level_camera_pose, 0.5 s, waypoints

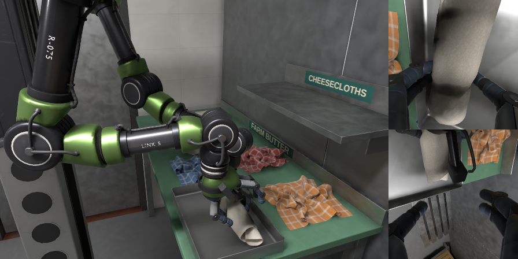R 116 433 525, 55 81 19, 77 -59 26, 78, tips 0 -48 145, 12 47 147, -12 47 147. L 119 543 651, 31 94 10, -90 33 -30, 50, tips 0 33 145, 12 -32 146, -12 -36 147. Base. Camera 1393, 0 39 92, 100 1 0
R529608381555581519577441526078t500500500i500500500m500500500 L530636413531594510410533470050t500500500i500500500m500500500 B500500500

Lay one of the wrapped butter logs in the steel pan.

R529608381555581519577441526079 L535640415531594510410533470035t500475493i500518496m500522495
